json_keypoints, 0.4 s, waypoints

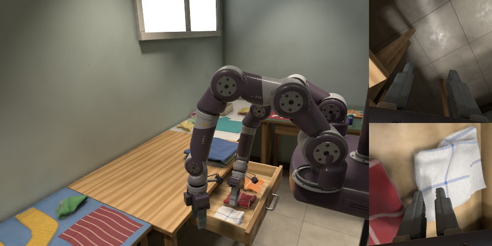R 413 -50 721, 0 51 -86, 0 86 51, 18. L 398 296 888, 0 0 -100, -76 64 0, 46. Base. Camera 28 893 1485, 53 -79 -32, -84 -54 -7
{"right": {"points": [413.0, -111.7, 823.9, 413.3, -66.4, 711.2, 413.4, -34.2, 730.4]}, "left": {"points": [397.6, 296.3, 1008.1, 373.0, 317.5, 888.0, 423.1, 275.2, 888.2]}, "base": [0.0, 0.0, 0.000]}

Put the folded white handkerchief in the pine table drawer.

{"right": {"points": [412.6, -109.0, 852.0, 412.7, -74.3, 735.6, 412.9, -40.4, 751.8]}, "left": {"points": [397.5, 296.3, 1008.2, 372.9, 317.5, 888.1, 423.1, 275.2, 888.3]}}
